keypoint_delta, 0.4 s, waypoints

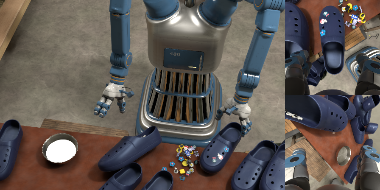R -135 1430 1152, -20 78 -59, -60 -57 -56, 115, tips 0 -71 116, 15 71 118, -15 71 117. L 359 1473 1114, -19 94 -28, -78 3 63, 103, tips 0 64 116, 15 -62 118, -16 -62 118. Camera 1613, 0 76 65, 100 1 0

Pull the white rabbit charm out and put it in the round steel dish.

R523528515473500494593468455t500500501i500500500m500500500 L516465519496499503503500497t500500500i500499500m500500500
